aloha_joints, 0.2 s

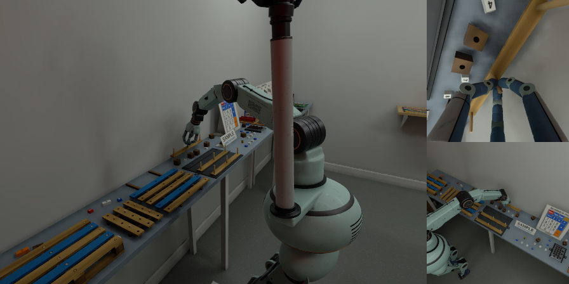R joints 11 61 52 17 39 -36, 746 -113 873, 40 9 -91, 89 21 41, 3, tips 0 -9 146, 9 4 146, -9 4 146. Torso joints 291. Base. Camera -369 788 1433, 66 -66 -37, -71 -70 -2
[0.200, 1.069, 0.912, 0.305, 0.673, -0.628, 0.02, 0.000, -0.009, 0.146, 0.009, 0.004, 0.146, -0.009, 0.004, 0.146, 0.291, 0.000, 0.000, 0.000]

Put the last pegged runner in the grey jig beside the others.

[0.207, 0.919, 1.158, 0.326, 0.598, -0.667, 0.00, 0.000, 0.001, 0.141, -0.005, -0.003, 0.138, 0.005, -0.003, 0.138, 0.291, 0.000, 0.000, 0.000]
